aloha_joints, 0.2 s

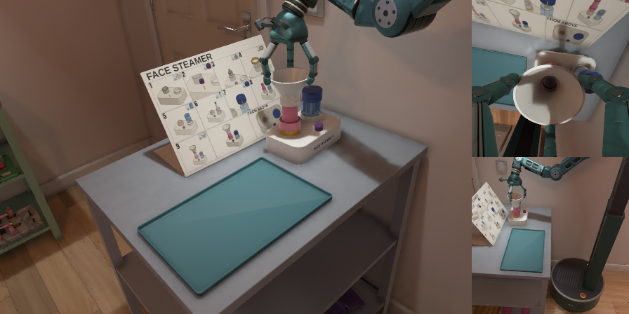R joints -3 38 68 41 -98 105, 582 97 228, 0 1 -100, -7 -100 -1, 101, tips 0 -62 152, 48 28 152, -51 29 152. Torso joints 834. Base. Camera -226 585 601, 78 -30 -55, -41 -91 -9
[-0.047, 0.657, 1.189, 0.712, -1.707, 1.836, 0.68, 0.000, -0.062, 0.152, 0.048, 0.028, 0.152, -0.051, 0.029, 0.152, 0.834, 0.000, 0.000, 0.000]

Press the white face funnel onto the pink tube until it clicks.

[-0.047, 0.656, 1.177, 0.711, -1.696, 1.828, 0.58, 0.000, -0.048, 0.152, 0.033, 0.016, 0.150, -0.035, 0.017, 0.151, 0.835, 0.000, 0.000, 0.000]
